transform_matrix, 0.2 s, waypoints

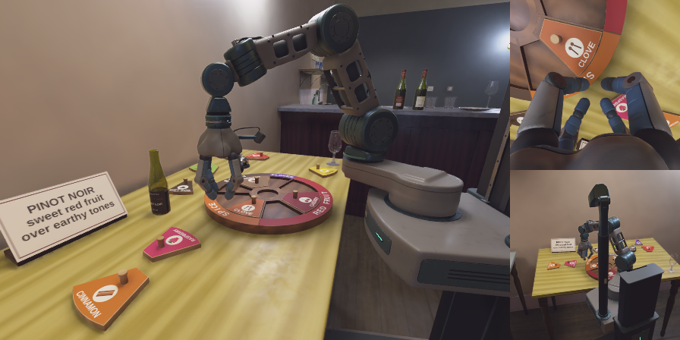R 544 34 100, 0 0 -100, 57 82 0, 34, tips 0 -26 157, 27 0 158, 0 27 157, -26 0 157. Base. Camera 373 599 342, 14 -94 -31, -99 -15 0
matrix: -0.824 0.566 0.003 0.544 0.566 0.824 0.003 0.034 -0.001 0.004 -1.000 0.100; gripper: 0.034; thumb: 0.000 -0.026 0.157; index: 0.027 0.000 0.158; middle: 0.000 0.027 0.157; ring: -0.026 0.000 0.157
base: 0.000 0.000 0.000

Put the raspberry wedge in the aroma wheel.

matrix: -0.824 0.567 0.006 0.578 0.567 0.824 0.003 0.080 -0.003 0.006 -1.000 0.100; ring: -0.027 0.000 0.157
